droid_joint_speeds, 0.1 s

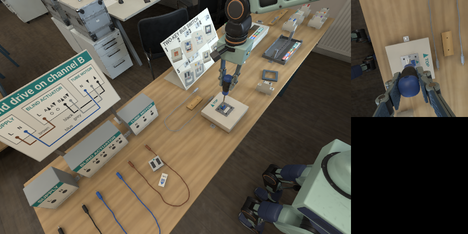R joints 19 19 18 97 -6 65 -93, 501 -37 253, -1 0 -100, 100 6 -1, 31. Torso joints 406. Base. Camera 284 413 743, 45 -34 -83, -72 -68 -12

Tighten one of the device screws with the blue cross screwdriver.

[0.09, 0.08, 0.04, 0.19, 0.04, -0.28, -0.31, 0.82, 0.001, 0.000, 0.000, 0.00]
